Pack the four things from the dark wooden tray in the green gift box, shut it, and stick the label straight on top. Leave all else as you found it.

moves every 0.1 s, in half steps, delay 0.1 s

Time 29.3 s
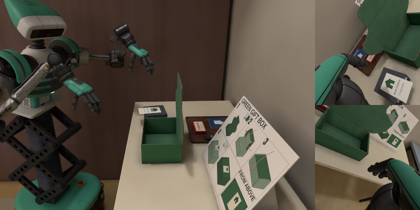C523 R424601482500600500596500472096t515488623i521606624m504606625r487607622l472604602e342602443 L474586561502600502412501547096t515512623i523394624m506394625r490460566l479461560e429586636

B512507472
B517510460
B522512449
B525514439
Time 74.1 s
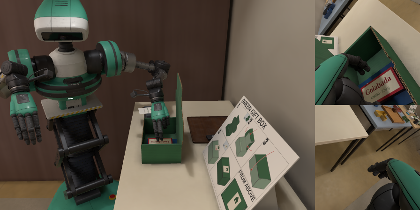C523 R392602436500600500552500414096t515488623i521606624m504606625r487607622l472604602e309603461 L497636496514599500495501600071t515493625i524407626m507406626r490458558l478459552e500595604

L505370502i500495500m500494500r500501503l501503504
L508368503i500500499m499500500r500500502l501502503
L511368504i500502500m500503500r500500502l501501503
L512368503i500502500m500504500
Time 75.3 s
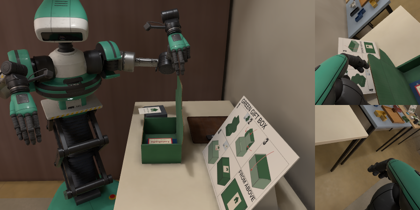C523 R392602436500600500552500414096t515488623i521606624m504606625r487607622l472604602e309603461 L519566499511599503481499598089t515505625i524402626m506402626r490460566l479461559e509580578

L618556518496446506500
L610576520496446506500
L603584519495448504500
L597590522495450504500
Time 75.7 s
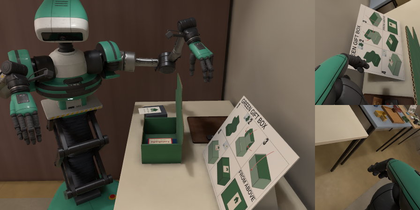C523 R392602436500600500552500414096t515488623i521606624m504606625r487607622l472604602e310603461 L544580503503600503443499582089t515505625i524402626m506402626r490460566l479461559e508582585

L595594525493450503500
L591598527493450503500
L586598530493450503500
L580602532492448502500
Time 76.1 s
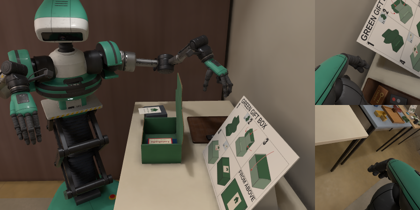C523 R392602436500600500552500414096t515488623i521606624m504606625r487607622l472604602e310603461 L561597507499600500421499561089t515505625i524402626m506402626r490460566l479461559e507584590

L577606534492448502500
L568608536491450500500
L559608534491452500500
L542594526493464499500
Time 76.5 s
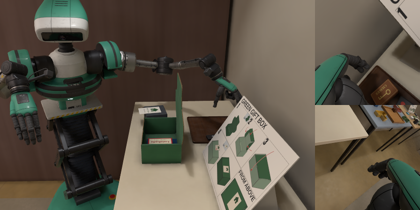C523 R392602436500600500552500414096t515488623i521606624m504606625r487607622l472604602e310603461 L577621515498600493403499526089t515505625i524402625m506402626r490460566l479461559e506589593

L525574515496480497500
L511542508
L504516503499498498500
hold
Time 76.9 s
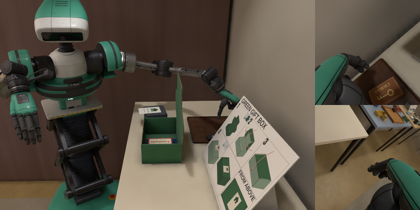C523 R392602436500600500552500414096t515488623i521606624m504606625r487607622l472604602e310603461 L580631517499600491401500517089t515505625i524402626m506402626r490460566l479461559e505591593

hold
L500516500t500499500i500502500m500502500
L501534502500498500500t500496500i500505500m500504500
L500550504m500504500
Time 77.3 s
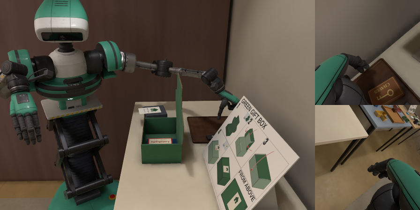C523 R392602436500600500552500414096t515488623i521606624m504606625r487607622l472604602e310603461 L581633517499600491401501517086t515504625i524403626m506403626r490460566l479461559e505592593

L500554504500498500500t500497500i500504500m500505500
L501554502500498500500t500497500i500504500m500505500
L500550500t500497500i500504500m500505500
L500540500t500497500i500504500m500505500
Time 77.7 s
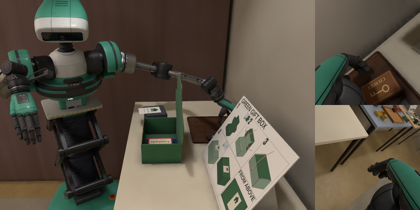C523 R392602436500600500552500414096t515488623i521606624m504606625r487607622l472604602e310603461 L581644517499600491401500515076t515500625i524409626m506409626r490460566l479461559e504594593

L498530501t500497500i500504500m500505500
L500524500i500504500m500505500
L500520500t500498500i500504500m500505500
L500512500t500498500i500505500m500505500
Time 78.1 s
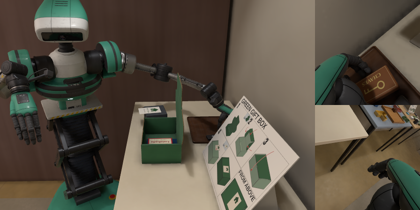C523 R392602436500600500552500414096t515488623i521606624m504606625r487607622l472604602e310603461 L581650517499600491401500515067t515496625i524414626m506415626r490460566l479461559e503597593

Lt500497500i500505500m500505500
Li500505500m500505500
Lt500497500i500505500m500505500
Lt500497500i500505500m500506500
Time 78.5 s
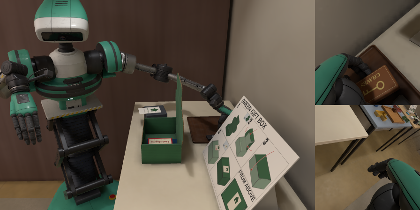C523 R392602436500600500552500414096t515488623i521606624m504606625r487607622l472604602e310603461 L581651517499600491401501515057t515493625i524421626m506422626r490460566l479461559e503598592

Li500505500m500506500
Lt500497500i500505500m500506500
Lt500500499i500501500m500501500
L500496500t500486499i499505499m500505498r500500499l500500499
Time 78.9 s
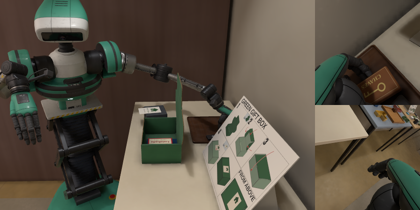C523 R392602436500600500552500414096t515488623i521606624m504606625r487607622l472604602e310603461 L581651517499600491401501515052t515493625i524425626m506426626r490460566l479461559e503597592

L500476500t501473497i499511498m500511496r500500497l500500497
L498448501500502500500t502465494i499515496m499516494
L497412499500506500500i499515496r500500497l501499497
L493388499500510500500t503465493i498518496m499519494r500500497l501499498
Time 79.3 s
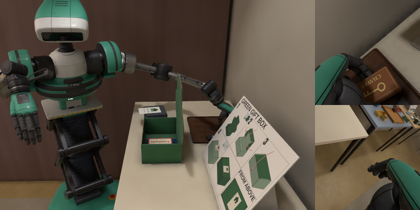C523 R392602436500600500552500414096t515488623i521606624m504606625r487607622l472604602e310603461 L581645518499600491401501516049t515490624i524426625m506427625r490460563l479461557e504596593

L489372496499514498500l501499498
L481368494501518497500m500518494r500500497l500500498
L472366489501522497500
L465368488498524496500t502464492r500499497l500500498
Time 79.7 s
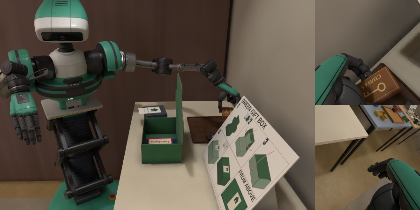C523 R392602436500600500552500414096t515488623i521606624m504606625r487607622l472604602e310603461 L578619516500600491404502526049t515491625i523426625m506427625r490460559l479460554e505589595

L457374485497526495500e505466502
L447378483497530495500
L437382480497534493500r499499499l500499499
L424390477495536494500
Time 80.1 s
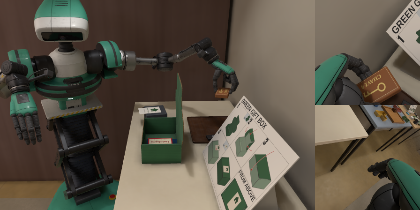C523 R392602436500600500552500414096t515488623i521606624m504606625r487607622l472604602e309603461 L567590512502599489412507548049t515491624i523426625m507427625r490459557l479459552e506582596

L415400477494540492500
L406408477494544492500r500499499l500499499
L396418479492548493500
L388426481491550495500
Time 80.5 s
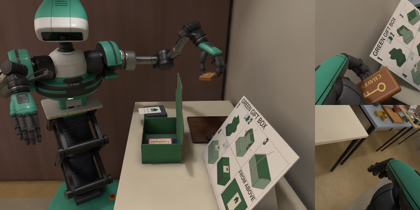C523 R392602436500600500552500414096t515488623i521606624m504606625r487607622l472604602e309603461 L551573508505599485428514568049t515491624i523426625m507427625r490458556l478458551e506580596

L381440484491554495500
L377454484492556497500
L374476488495560498500
L372500489496564502500
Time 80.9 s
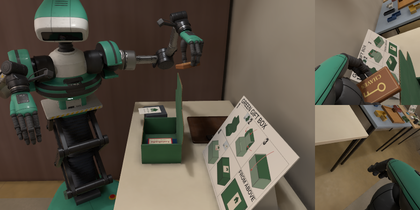C523 R392602436500600500552500414096t515488623i521606624m504606625r487607622l472604602e309603461 L526562505501598478459521589049t515491624i523426625m507427625r490458556l478458551e506578597

L381536489502562504500
L398570487509554505500
L427600482513532505500
L451620477515514504500
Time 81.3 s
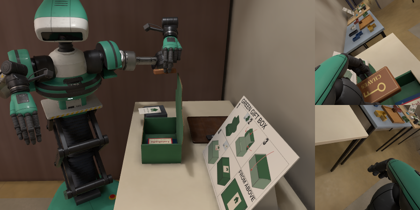C523 R392602436500600500552500414096t515488623i521606624m504606625r487607622l472604602e309603461 L503571503493598482497518598049t515491624i523426625m507427625r490458556l478458551e505581599

L473630471517502503500
L486630471516500501500
L495630471513500500500
L497632475512500501500
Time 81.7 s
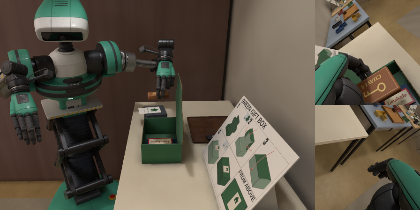C523 R392602436500600500552500414096t515488623i521606624m504606625r487607622l472604602e309603461 L498597498491599494499506600049t515491624i523426625m507427625r490458556l478458551e504588600

L499632480509500500500
L502630486
L508618494502500499500
L513604498
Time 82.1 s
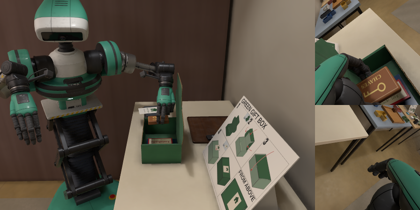C523 R392602436500600500552500414096t515488623i521606624m504606625r487607622l472604602e309603461 L498627495491600500499500600049t515491624i523426625m507427625r490458556l478458551e500598601

L512584501
L505568502
L500550500
L500536500
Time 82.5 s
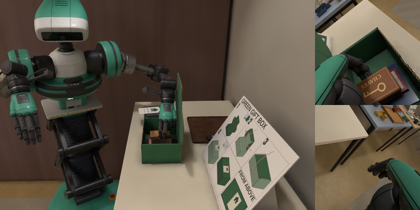C523 R392602436500600500552500414096t515488623i521606624m504606625r487607622l472604602e309603461 L500641495491600500499500600049t515491624i523426625m507427625r490458556l478458551e498601602

L500518500
Lt503464493i499517496r500499500
hold
hold
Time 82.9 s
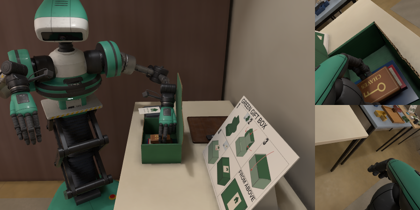C523 R392602436500600500552500414096t515488623i521606624m504606625r487607622l472604602e309603461 L500644495491600499499501600049t515491625i524427625m507427625r490457556l478458551e498603602

L500500500t501481498i499509498m499509497
Lt500499500i499500500m499500500r500501500
Lt500501500i499499500m500499500
L500492500t500501500i500498500m500499500
L498468501t500501500i500498500m500498500
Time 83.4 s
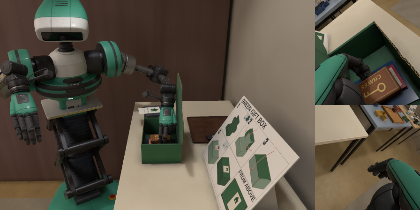C523 R392602436500600500552500414096t515488623i521606624m504606625r487607622l472604602e309603461 L500644495491600499499500600052t515493624i524425625m506426626r490458556l478458551e497603602

L499438503t500502500i500497500m500497500
L499404507t500505500i500491500m500489500r500501503l500502503
L498382514497498499500t500508500i500486500m500485500r500501504
L496370529495498498500t500508500i500485500m500485500r500503505l501502506
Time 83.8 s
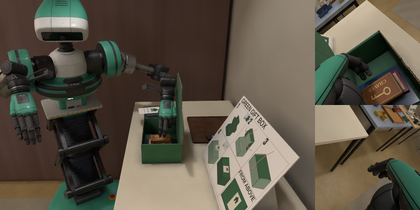C523 R392602436500600500552500414096t515488623i521606624m504606625r487607622l472604602e309603461 L500630495492600499499501600064t515497625i524418626m506418626r490459558l478459552e500596603

L491372542493500499500t500503500r500501506l501500504
L490380558491500500500l500500502e485518523
L492390575487500500500r500499503l500500502
L499402594484500499500t500499500r500500502
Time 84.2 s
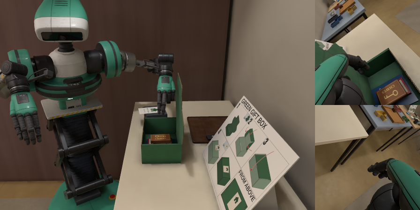C523 R392602436500600500552500414096t515488623i521606624m504606625r487607622l472604602e309603461 L499607503493600493498506600081t515502625i524406626m506406626r490460564l478460557e499594607

L505412607484500499500
L517430616483500497500l500500501
L533450619481500498500
L561482608483498497500
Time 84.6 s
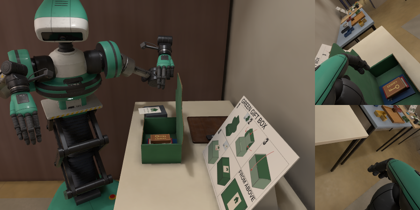C523 R392602436500600500552500414096t515488623i521606624m504606625r487607622l472604602e309603461 L500589523495598480498520598080t515501625i524406626m506406626r490460566l478460558e491610608

L587510587487498495500e464528517
L604540550496496495500l501501501e476506527
L613560517503494496500e494494519
L611572482507492497500
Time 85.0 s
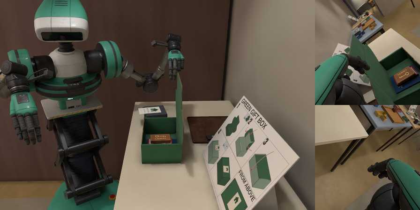C523 R392602436500600500552500414096t515488623i521606624m504606625r487607622l472604602e309603461 L518590540498595470497530595080t515501625i524406626m506406626r490460566l479461559e484617611

L606578462512492497500
L598582446514492497500e528476484
L592584438516490497500e535472476
L586584429518490496500
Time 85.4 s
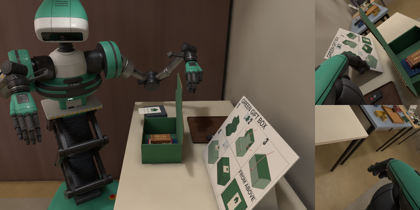C523 R392602436500600500552500414096t515488623i521606624m504606625r487607622l472604602e309603461 L539606532500597478492522597080t515501625i524406626m506406626r490460566l479461560e489612608

L581588423521490497500
L572590420521490497500
L565588424521488497500
L549578441516488497500
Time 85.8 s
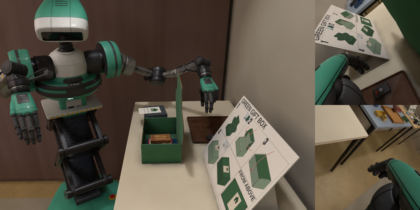C523 R392602436500600500552500414096t515488623i521606624m504606625r487607622l472604602e309603461 L555624517502600493486507599080t515501625i524406626m506406626r490460566l479461560e499602600

L533560457512490497500
L515538477
hold
hold
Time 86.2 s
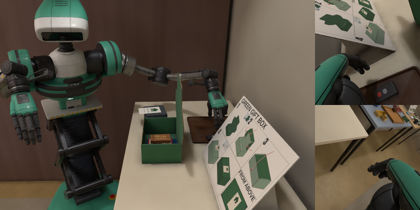C523 R392602435500600500552500414096t515488623i521606624m504606625r487607622l472604602e309603461 L560634510503600500481500598080t515501625i524406626m506406626r490460566l479461560e501603593

hold
L499500498
hold
L500506500t500495500i500505500m500505500
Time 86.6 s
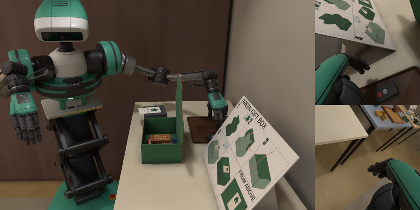C523 R392602436500600500552500414096t515488623i521606624m504606625r487607622l472604602e309603461 L560634510503600500481501598080t515501625i524406626m506406626r490460566l479461560e501603593

L501516502500502500500t500490500i500511500m500510500
L499528503t500489500i500511500m500511500
L498534501500502500500t500490500i500511500m500511500
L498536501500502500500t500497500i500504500m500505500
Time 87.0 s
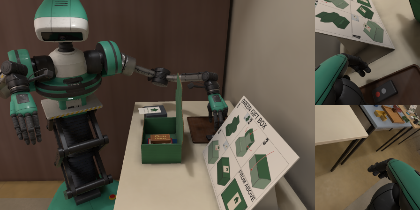C523 R392602436500600500552500414096t515488623i521606624m504606625r487607622l472604602e309603461 L560637510503600500482501598062t515492625i524415626m506415626r490460566l479461560e500604593

L500536500500502500500t500497500i500504500m500504500
L501534502500502500500t500497500
L501528502t500501500i500501500
L498520501t500495500i500503500m500503499l500500499
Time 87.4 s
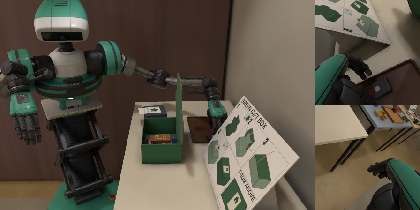C523 R392602436500600500552500414096t515488623i521606624m504606625r487607622l472604602e309603461 L560644510503600500483501599050t515487625i524421626m506421626r490460566l479461560e499607593

L498516501t500498500i500500499m500500499l500499500
L500516500i500499500m500499500
L500516500
L499514503
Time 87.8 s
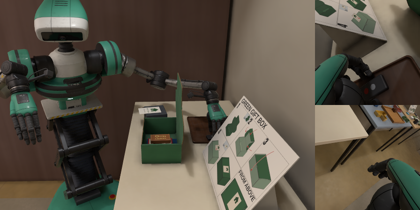C523 R392602436500600500552500414096t515488623i521606624m504606625r487607622l472604602e309603461 L560649510503600500483501599047t515484625i524422625m506422625r490460566l479461560e498608593

L499510507l500501500
L499508512i500501500
L497506512
L498504510
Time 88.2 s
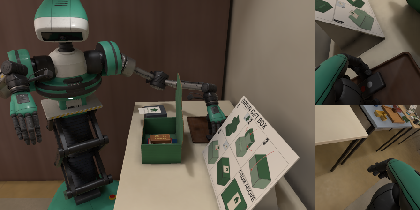C523 R392602436500600500552500414096t515488623i521606624m504606625r487607622l472604602e309603461 L560651511503600500483501599048t515484625i524421626m506422626r490460566l479461560e498609594

hold
hold
hold
Lt500495500i500505500m500505500
hold
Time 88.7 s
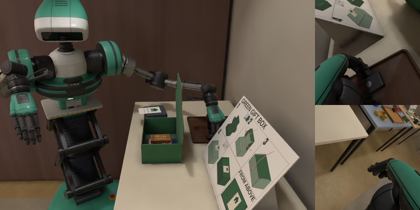C523 R392602436500600500552500414096t515488623i521606624m504606625r487607622l472604602e309603461 L560652513503600500483501599048t515484625i524422626m506422626r490460566l479461560e497609595

Lt500495500i500505500m500506500
Lt500495500i500506500m500506500
Lt500495500i500506500m500506500
Lt500495500i500506500m500506500
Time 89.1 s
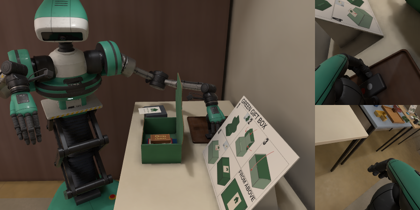C523 R392602436500600500552500414096t515488623i521606624m504606625r487607622l472604602e309603461 L560652513503600500483501599035t515479625i524428626m506429626r490460566l479461560e497609595

Lt500493498i500503499m500503498
Lt501480494i499508497m499508496r500499498l500499498
Lt503468489i498514495m499513494r500500497l501500497
Lt503467488i498516495m499515494r500500497l501499497
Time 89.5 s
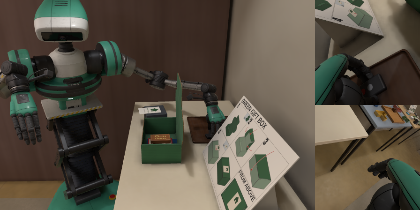C523 R392602436500600500552500414096t515488623i521606624m504606625r487607622l472604602e309603461 L560652513503600500483501599031t515477624i524431625m506431625r490460565l479461559e497609595

Lt503468489i498517495m500516494r500500497l501499497
Lr500500497
Lr500500497l500500498
Lr500500497l500500498
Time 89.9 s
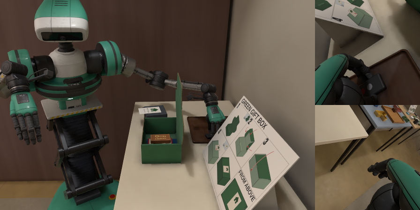C523 R392602436500600500552500414096t515488623i521606624m504606625r487607622l472604602e309603461 L560652513503600500483501599030t515476624i524431625m507431625r490460561l479460555e497609595

hold
L498486501r499499498l500499498
L498464501
L498434501
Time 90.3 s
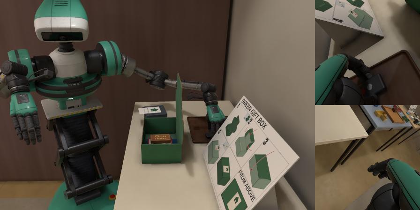C523 R392602436500600500552500414096t515488623i521606624m504606625r487607622l472604602e309603461 L560650513503600500483501599030t515476624i524431625m507431625r490459558l479459553e497608595

L497406499500502500500t504468488r500499499l500499498
L496384495
L490374494497502499500
L484370490496504500500t504469489r500499499
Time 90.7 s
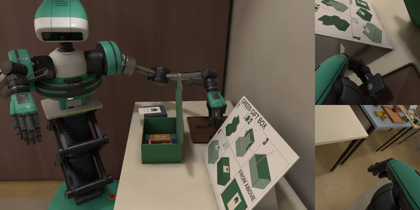C523 R392602436500600500552500414096t515488623i521606624m504606625r487607622l472604602e309603461 L559630512504600500484501599030t515476624i524431625m507431625r490458557l478458551e500603595

L479370488494504501500
L472374484491506500500
L467376483491506500500
L459380480488506499500
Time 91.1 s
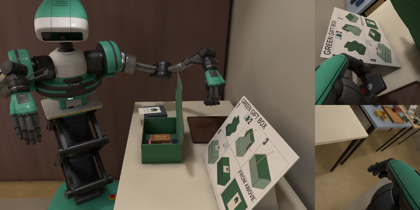C523 R392602436500600500552500414096t515488623i521606624m504606625r487607622l472604602e309603461 L555604509504600494488506599030t516476624i524431625m507431625r490458556l478458550e504595593

L451380477487508500500
L440388478487510500500
L431392478484510499500
L419404479482510500500
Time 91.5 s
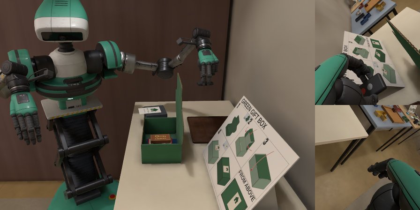C523 R392602436500600500552500414096t515488623i521606624m504606625r487607622l472604602e309603461 L544580504504599485493515599030t516476624i524431625m507431625r490458556l478458550e506590588

L407414483482512500500
L395432489485512501500
L385454496487512502500
L380490500494510501500
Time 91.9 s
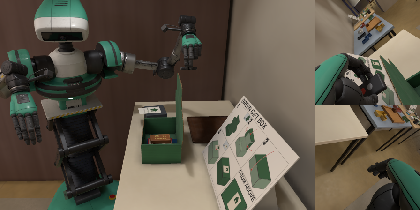C523 R392602436500600500552500414096t515488623i521606624m504606625r487607622l472604602e309603461 L524564501503596474501526596030t516476624i524431625m507431625r490458556l478458550e507588586

L385530500504506500500
L403568496514500502500
L426598489521498501500
L449616482523496502500
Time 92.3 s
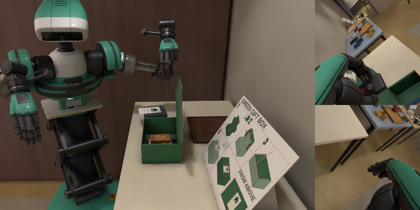C523 R392602436500600500552500414096t515488623i521606624m504606625r487607622l472604602e309603461 L502572501503597478503522597030t516476624i524431625m507431625r490458556l478458550e505592589

L466624476523496502500
L479626475521496501500
L486626476516496501500
L492626479513496500500
